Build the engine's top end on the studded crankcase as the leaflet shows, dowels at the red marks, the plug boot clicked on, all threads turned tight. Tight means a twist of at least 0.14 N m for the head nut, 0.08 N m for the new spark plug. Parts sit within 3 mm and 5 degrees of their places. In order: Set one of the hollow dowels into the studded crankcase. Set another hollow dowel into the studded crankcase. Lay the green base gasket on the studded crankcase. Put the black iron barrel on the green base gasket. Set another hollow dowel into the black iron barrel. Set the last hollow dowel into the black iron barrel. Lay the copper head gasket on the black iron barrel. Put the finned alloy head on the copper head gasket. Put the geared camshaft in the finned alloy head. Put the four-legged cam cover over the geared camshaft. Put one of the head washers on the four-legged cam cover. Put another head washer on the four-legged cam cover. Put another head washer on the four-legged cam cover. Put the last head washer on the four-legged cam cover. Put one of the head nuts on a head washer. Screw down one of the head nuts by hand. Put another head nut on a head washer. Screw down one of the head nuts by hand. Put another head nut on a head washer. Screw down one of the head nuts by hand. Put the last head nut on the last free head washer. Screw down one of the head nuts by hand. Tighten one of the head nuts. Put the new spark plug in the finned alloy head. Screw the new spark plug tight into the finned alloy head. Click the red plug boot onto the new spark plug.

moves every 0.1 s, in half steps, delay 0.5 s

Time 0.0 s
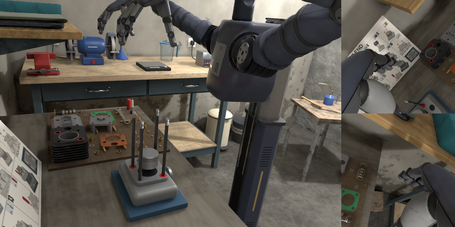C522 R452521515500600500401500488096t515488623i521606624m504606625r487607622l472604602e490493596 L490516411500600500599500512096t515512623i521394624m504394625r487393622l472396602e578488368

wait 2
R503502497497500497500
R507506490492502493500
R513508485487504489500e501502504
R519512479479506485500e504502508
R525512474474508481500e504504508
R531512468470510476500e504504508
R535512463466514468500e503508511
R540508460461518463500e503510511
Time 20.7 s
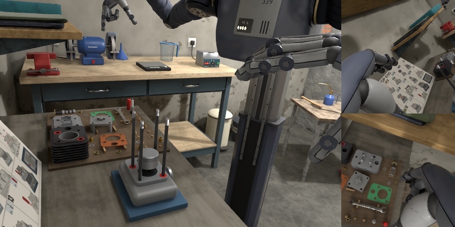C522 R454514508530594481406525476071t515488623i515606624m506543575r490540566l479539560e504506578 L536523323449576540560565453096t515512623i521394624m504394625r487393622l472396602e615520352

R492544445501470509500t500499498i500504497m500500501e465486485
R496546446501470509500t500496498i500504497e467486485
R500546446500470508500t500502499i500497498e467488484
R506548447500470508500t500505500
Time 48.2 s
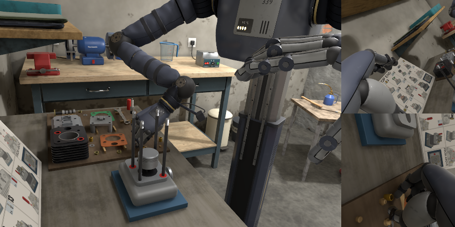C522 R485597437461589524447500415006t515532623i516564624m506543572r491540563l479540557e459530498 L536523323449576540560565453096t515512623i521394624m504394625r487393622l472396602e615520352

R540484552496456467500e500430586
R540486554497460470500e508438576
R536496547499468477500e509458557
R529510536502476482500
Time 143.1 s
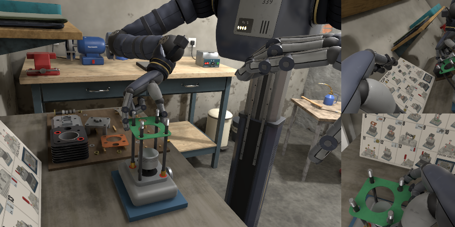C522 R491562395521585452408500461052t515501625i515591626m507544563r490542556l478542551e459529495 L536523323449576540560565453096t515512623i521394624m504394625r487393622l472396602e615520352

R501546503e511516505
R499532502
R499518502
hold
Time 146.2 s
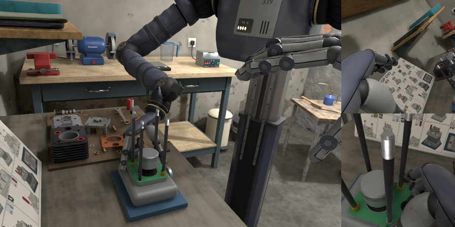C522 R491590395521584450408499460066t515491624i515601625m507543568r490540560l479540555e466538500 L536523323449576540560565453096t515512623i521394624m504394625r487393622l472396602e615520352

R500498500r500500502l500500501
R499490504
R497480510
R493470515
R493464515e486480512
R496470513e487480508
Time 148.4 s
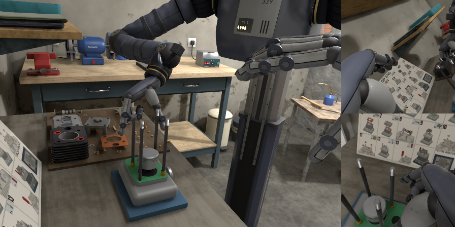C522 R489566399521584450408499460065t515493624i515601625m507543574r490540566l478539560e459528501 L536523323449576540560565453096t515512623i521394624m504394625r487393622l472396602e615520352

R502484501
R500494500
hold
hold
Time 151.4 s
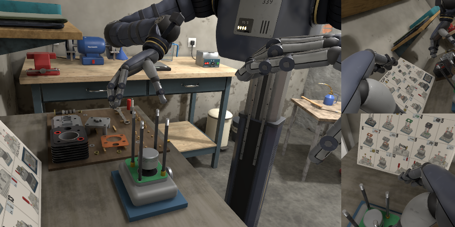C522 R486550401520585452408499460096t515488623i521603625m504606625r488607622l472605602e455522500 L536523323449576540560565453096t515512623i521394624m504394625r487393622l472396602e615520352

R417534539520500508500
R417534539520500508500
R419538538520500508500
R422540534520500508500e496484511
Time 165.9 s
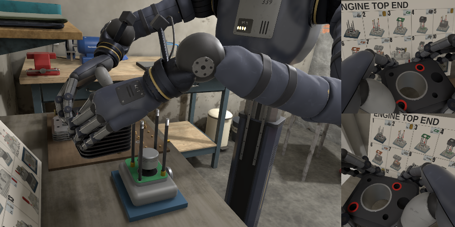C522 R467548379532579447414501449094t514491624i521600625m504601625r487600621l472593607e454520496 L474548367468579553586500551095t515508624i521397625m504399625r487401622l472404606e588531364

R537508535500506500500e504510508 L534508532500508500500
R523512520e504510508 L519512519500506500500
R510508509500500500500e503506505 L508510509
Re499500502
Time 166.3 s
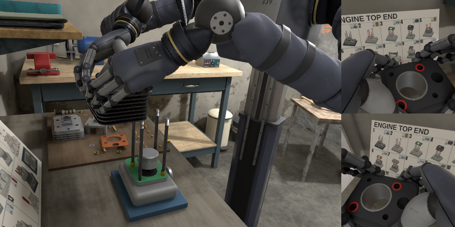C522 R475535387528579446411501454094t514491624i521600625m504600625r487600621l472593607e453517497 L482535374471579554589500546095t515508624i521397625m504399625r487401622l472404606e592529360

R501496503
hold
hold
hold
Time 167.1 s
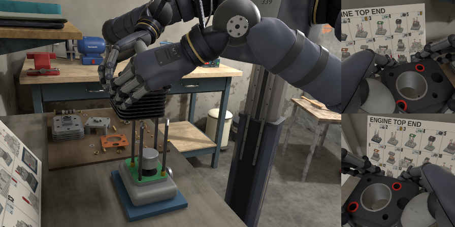C522 R483537394525579444409500459094t514491624i521600625m504600625r487600621l472593607e454519498 L489537381475579556591500541095t515508624i521397625m504399625r487401622l472404606e598531361

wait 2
R511498505 L511498505t501460502i498522504
R522500511 L522500511
R527500513498498499500 L527502513
R527500513 L527502513
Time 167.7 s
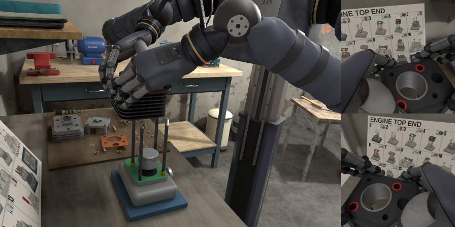C522 R484537394525579444409500459095t515490624i520599625m503600625r487600621l472593607e454519499 L490537381475579556591500541095t515508624i521397625m504399626r487401622l472404606e599531361

R522502511 L522504511
R515506507 L515508507499500497500
R507508504 L507510504
R503510503 L503512503
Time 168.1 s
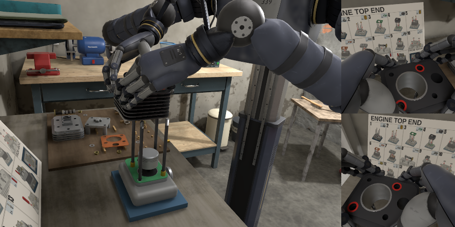C522 R486537395525579444409501459095t515490624i520599625m503600625r487600621l472593607e454520498 L492537382475579556591500541095t515508624i521397625m503399626r487401622l472404606e601532361

R501506503 L501508503
hold
hold
hold
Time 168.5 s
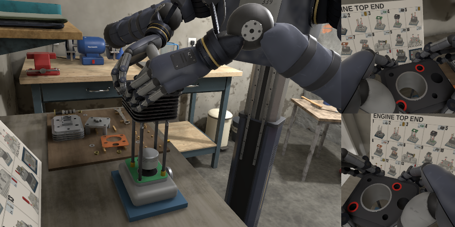C522 R490539397526579444409500459095t515490624i520599625m503600625r487600621l472593607e455522498 L496539384475579556591500541095t514508624i520397625m503399626r487401622l472404606e605533361

R501510503e501500503 L501512503
R501528503e505508510 L501530503
R503540503t501540503i501473501e508514513 L501542503
R501544503e510516514 L502546501
R501546503e511516512 L502548501
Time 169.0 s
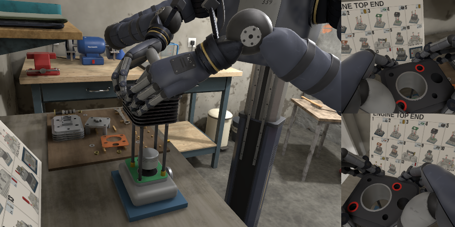C522 R490541397526579444409501459095t515490624i520599625m503600625r487600621l472593607e456523499 L496541384475579556591500541095t514508624i520397625m503399626r487401622l472404606e605534361

R501550503e511518512 L501552503
R501544503e510514509 L501546503
R503536503 L503540503
R503528503 L502530501
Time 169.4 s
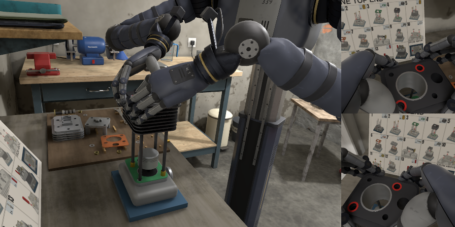C522 R490547397526579444409501459095t515490624i520599625m503600625r487600621l472593607e457525501 L496547384475579556591500541095t514508624i520397625m503399626r487401622l472404606e607536363

R503524503 L502526501
R501526503 L501528503
R501530503 L501532503
R503528503 L501530503
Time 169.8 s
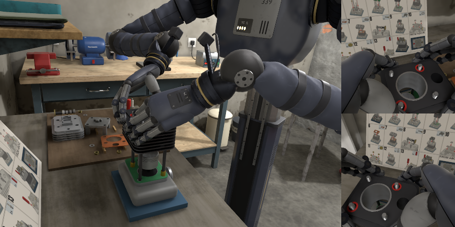C522 R490558397526579444409501459095t515490624i521599625m504600625r487600621l472593607e459529503 L496558384475579556591500541095t514508624i520397625m503399626r487401622l472404606e609540366

R504522501 L502526501
R503512503 L502514501
Rt500539503r501492501 Lt502460503i499521504
hold
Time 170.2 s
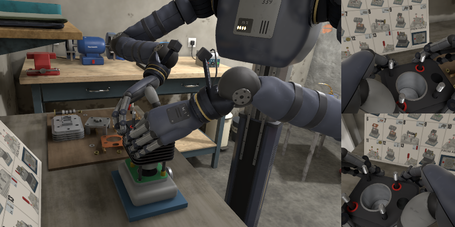C522 R490565397526579444409501459095t515490624i521599625m504600625r487600621l472593607e461532505 L496565384475579556591500541095t514508624i520397625m503399626r487401622l472404606e610543368

hold
R502500501 L501502503
R502504501e499498497 L501508503
R501506503e498498499 L501510503
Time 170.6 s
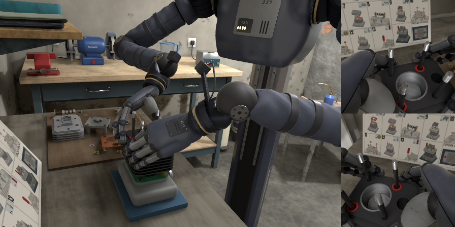C522 R490571397526579444409501459095t515490624i521599625m503600625r487600621l472593607e462534506 L496571384475579556591500541095t514509624i520397625m503399626r487401622l472404606e611544369

R501506503 L501508503
R501508503 L501510503
R502512501 L502516501
R502516501 L501520503
R502520501 L501524503
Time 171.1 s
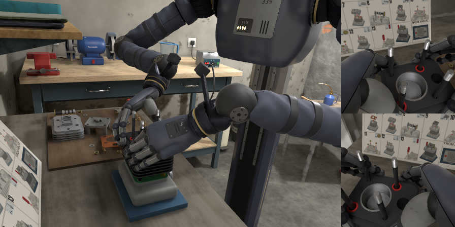C522 R490572397526579444409501459095t515490624i521599625m503600625r487599621l472593607e463534506 L496572384475579556591500541096t514509624i521397625m503399626r487401622l472404606e611545370

Rt498539503m500486500
hold
hold
R500512500 L499516502t500456502i499522504m500513500r500505500
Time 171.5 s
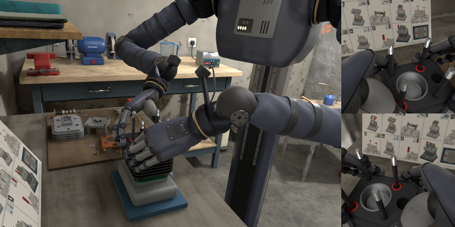C522 R490573397525578443409500459095t516490624i521599625m504600625r488600621l472593607e463534506 L496573384474579556591501541096t516510624i521397625m504399626r487402622l472404606e611545370

R500506500 L499510502
R501506498t496538503
R501506496 L500510500
R503504497 Lm500514500r501506501
L504508499
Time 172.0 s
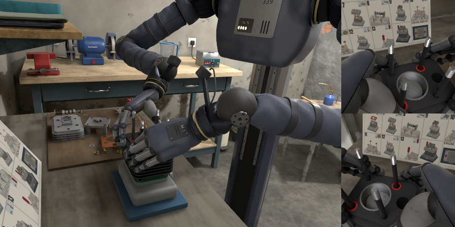C522 R490573397525578443409499459095t517490624i522599625m504600625r488599621l472593607e463535506 L496573384474579555591502541096t517510624i522397625m504400626r488402622l472404606e611545370

R504504499 L504508501
R506504502 L505508504
R505504504 L503508505
R503504505
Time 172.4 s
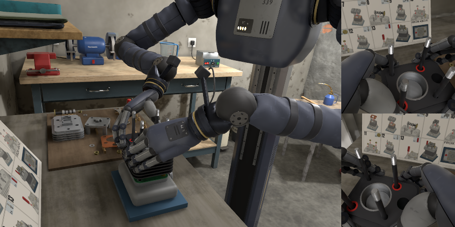C522 R490573397526578444409500459095t515490624i521599625m504600625r487599622l472593607e463535506 L496573384474579556591501541095t517509624i522398625m504399626r487402621l472404606e611545370

L500508506
R501504504 L498508506
R499504502 L499508504
R498504499 L497508501
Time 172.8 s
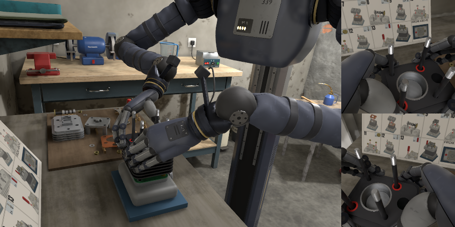C522 R490573397526578443409501459095t515490624i521599625m503600625r487599622l472593607e463535506 L496573384475579556591500541095t517508624i522397625m504399626r487401621l472404606e611545370

R501504498 L498508499
L501508498
R503504497 L503508499
R505504497
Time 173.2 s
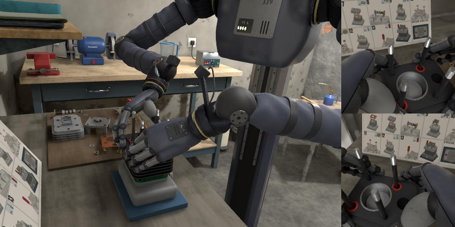C522 R490573397526578443409501459094t515490624i521599625m503600625r487599622l472593607e463535506 L496573384475579556591500541095t517509624i522397625m504399626r487402621l472404606e610545370

R506504500 L504508501
R506504502 L505508504
R504504501 L503508503i498523504
R502506501 L501510503
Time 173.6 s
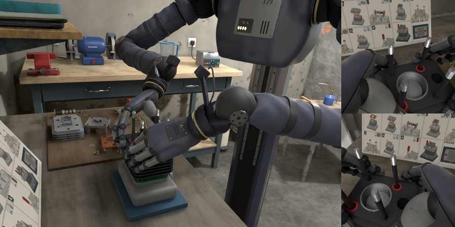C522 R490573397526578444409501459095t515490624i521599625m503600625r487599622l472593607e463535506 L496573384475579556591500541095t517509624i522397625m504399626r487402622l472404606e610545370

R502510501e501500498 L501516503
R502516501e503502499 L501522503
R502518501e504504499
Re504506499
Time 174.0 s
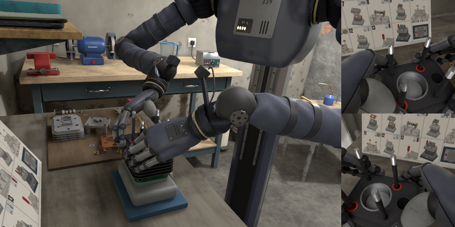C522 R490573397526578444409501459095t515490624i521599625m503600625r487599622l472593607e463535506 L496573384475579556591500541095t517508624i522397625m504399626r487402622l472404606e611545370

Rt496537503r501492501
hold
Lt498458502
hold
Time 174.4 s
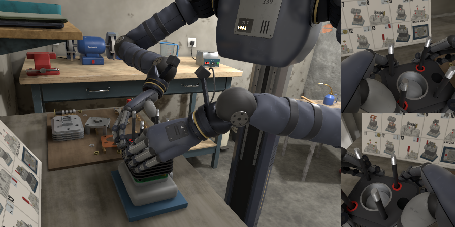C522 R490574397526578443409500459095t515490624i521599625m504600625r487599622l472593607e463534506 L496573384474579556591501541095t517509624i522397625m504399626r487402622l472404606e610545370

hold
R504510501 L501514503
R504502501 L501506503
R503494499 L501500503
R504488501 L501492503
R504482501 L501486503
R502480501 L501482503
R502484501
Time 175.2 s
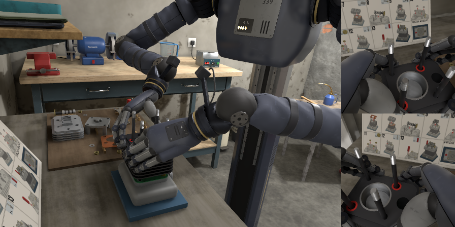C522 R490574397526578443409500459095t516490624i521599625m504600625r488599622l472593607e463534506 L496573384474579556591501541095t517509624i522397625m504399626r487402622l472404606e610545370

hold
hold
hold
R501500503 L500502500
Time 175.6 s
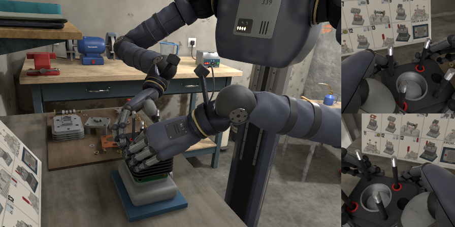C522 R490572397526579444409501459094t514490624i521599625m503600625r487599622l472593607e462534506 L496572384475579556591500541095t515509624i521397625m504399626r487402622l472404606e611545370

R501506503 L500508500
R501510503 L499512502500502500500
R503510503 L502512501
R503508503 L502510501t502458502i498523504r502507501
R502514501e503502499 L500516500
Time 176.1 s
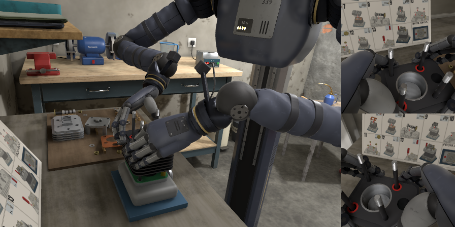C522 R490571397526579444409501459095t513490623i521599625m503600625r487599622l472593607e462534505 L496571384475579556591500542095t515509624i521397625m504399626r487401622l472404606e611545370

R502518501t499536503e503502499 L500520500
R502522501e503504499 L499524502
Re504506499
Lt499456502i499522504r500505501
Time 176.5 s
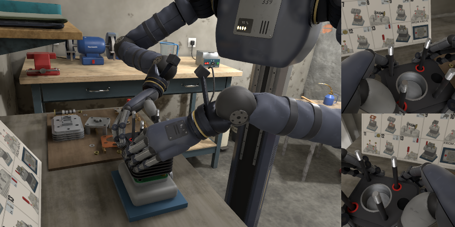C522 R490573397526578444409501459095t514490623i521599625m503600625r487599622l472593607e463535506 L496573384474579556591501541095t515509624i521397625m504399626r487402622l472404606e611545370

hold
hold
R502514501 L499516502
R500508500 L497510501
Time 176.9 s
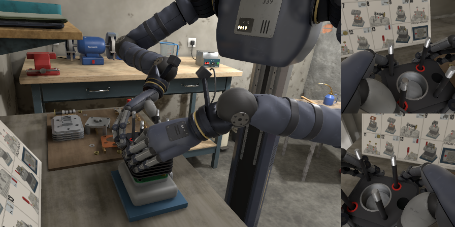C522 R490573397525578443409499459095t515490623i521599625m504600625r488599622l472593607e463534506 L496573384473579555591502541096t517509624i522397625m504400626r487402622l472404606e611545370

R501506498 L497510501
L500510500
R504508499
R505508497 L502510501
R506508500 L504510501
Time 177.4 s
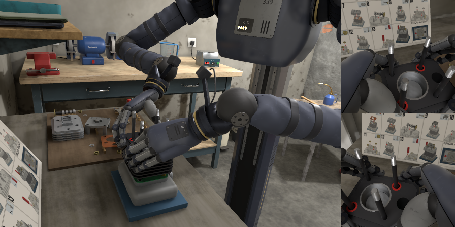C522 R490573397525578443409499459094t516490624i521599625m504599625r488599622l472593607e463535506 L496573383474579555591502541095t517509624i522398625m504400626r487402622l472404606e611545370

R506508502 L503510503
R505508504 L503510505
R503508505 L501510504
L498510506
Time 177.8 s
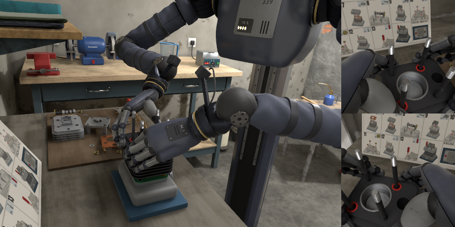C522 R490573397525578443409500459094t515490623i521599625m504599625r488599622l472593607e463535506 L496573383474579556591501541095t517509624i522398625m504400626r487402622l472404606e611545370

R499508502
L497510503t501456502r501505500
R498508499 L496510501
R501508498 L498510499
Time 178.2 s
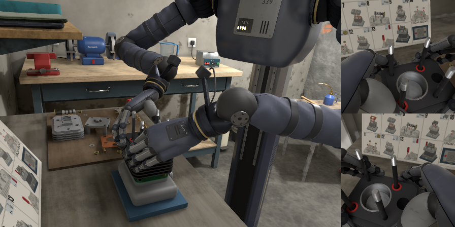C522 R490573397525578443409500459094t515490624i521599625m504599625r488599622l472593607e463535506 L496573384474579556591501541095t517509624i522397625m504399626r487402622l472404606e611545370

L501510498
R503508497
R504508499 L502510501
R506508502 L504510501
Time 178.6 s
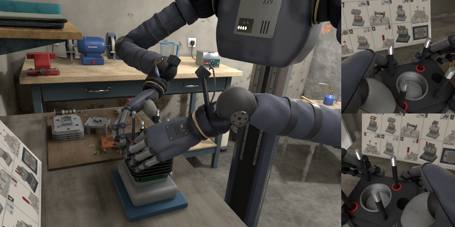C522 R490573397525578443409500459094t515490623i521599625m504599625r488599622l472593607e463535506 L496573384474579556591501541095t516509624i522398625m504400626r487402622l472404606e611545370

R506508502 L503510503
R504508501 L501510503
R502510501 L499510502
R502514501 L499516502
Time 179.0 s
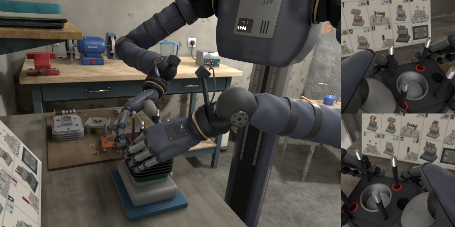C522 R490573397525578443409500459094t515490623i521599625m504599625r488599622l472593607e463535506 L496573383474579556591501541095t517509624i522398625m504400626r487402621l472404606e611545370

R502520501e503502499 L499522502
R502522501e503502499 L499524502
Re503504499
Lr500506501
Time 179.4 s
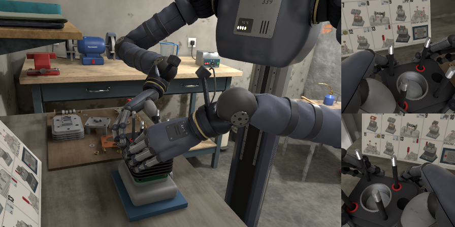C522 R490573397525578443409500459094t515490623i521599625m504599625r488599622l472593607e463535506 L496573384474579556591501541095t517509624i522398625m504399626r487402621l472404606e611545370

hold
hold
R502512501 L499516502
R502506501 L499508502
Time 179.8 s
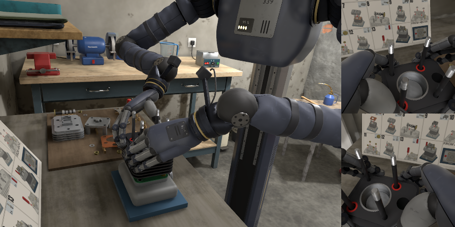C522 R490573397525578443409499459094t516490623i521599625m504599625r488599622l472593607e463535506 L496573383473579555591502541095t518509624i523397625m504400626r487402621l472404606e611545370

R503498499 L499500502
R502480501 L499480502
R503472503 L501474503
R503476503 L501478503
Rt500537503i500474501
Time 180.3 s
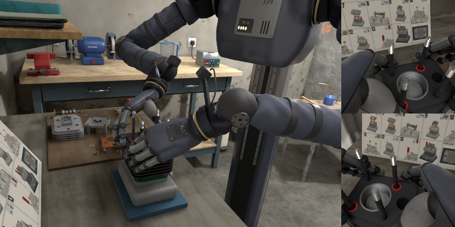C522 R490574397525578443409500459094t516490624i521599625m504599625r488599622l472593607e463535506 L496574383474579556591501541095t517509624i522397625m504399626r487402622l472404606e611545370

hold
hold
L501496503
hold
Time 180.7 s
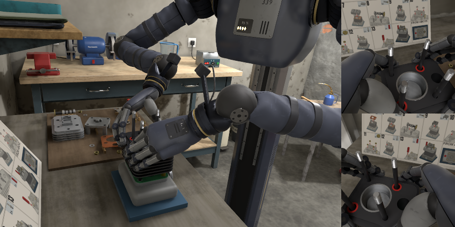C522 R490572397526579444409501459094t514490623i520598625m503599625r487599622l472593607e462534506 L496571384475579556591500541095t516509624i521398625m504399626r486402622l472404606e611545370

R503500503 L501502503
R503506503 L501508503
R503510503 L501512503
R503508503 L501510503t503456502
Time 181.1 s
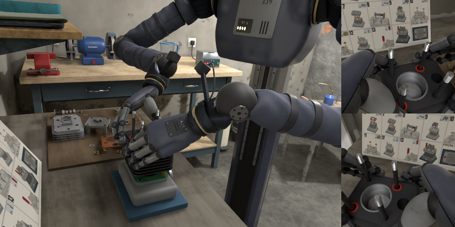C522 R490571397526579444409501459094t514490623i520598625m503599625r487599622l472593607e462534505 L496571384475579556591500541095t516509624i521398625m504399626r486402622l472404606e610545370

R503508503e503500499 L501510503
R503514503e503500499 L499514502
R503518503e504504499 L499518502
R503518503e504506499 L501522503
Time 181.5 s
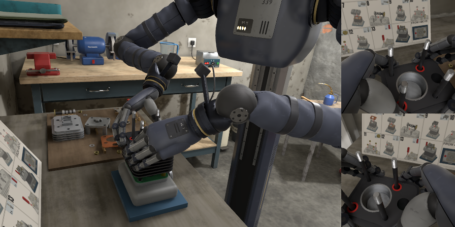C522 R490572397526579444409501459094t514490623i520598625m503599625r487599622l472593607e463534506 L496572384475579556591500541095t516509624i521398625m504399626r486402622l472404606e611545370

Re504506499
R504516501503500499500
hold
hold
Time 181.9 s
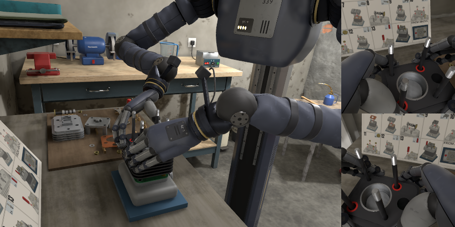C522 R490573397525578443409500459094t515490624i521599625m503599625r487599622l472593607e463534506 L496573384474579556591501541095t518509624i522398625m504400626r487402622l472404606e611545370

R504510501 L499514504t499456502i498523504
R502506501 L499510504
R503504499 L499510502
hold
R504504499 L502510501
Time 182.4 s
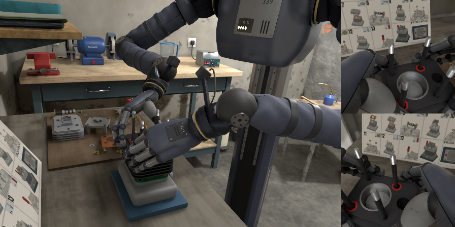C522 R490574397526578443409500459094t516490624i521599625m504599625r488599622l472593607e463534506 L496573383474579556591501541095t519509624i522398625m504400626r487402622l472404606e611545370

R506506500 L504510501
R508506500 L505510504t498456502r501505500
R508506502
R507506504 L505510506
R505506506 L502510507
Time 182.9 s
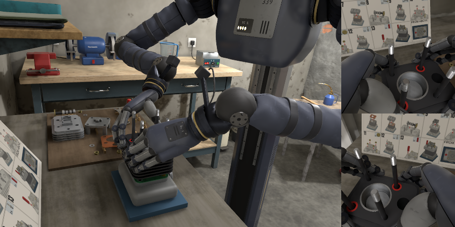C522 R490573397526578443409501459094t515490624i521599625m503599625r488599622l472593607e463535506 L496573383475579556591501541095t518509624i522398625m504400626r487402622l472404606e610545370

L500510506
R503506505 L500510506
R501506503 L499510504r501506501
hold
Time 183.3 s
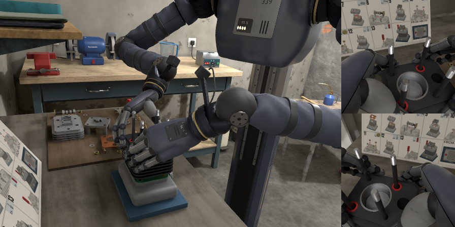C522 R490573397526578443409501459094t515490624i521599625m503599625r488599622l472593607e463535506 L496573383475579556591501541095t518509624i522397625m504400626r487402621l472404606e611545370

R502506501 L499510502
R503506499t497537503i500473501 L500510500
R504506499 L502510501
R506506500 L504510501
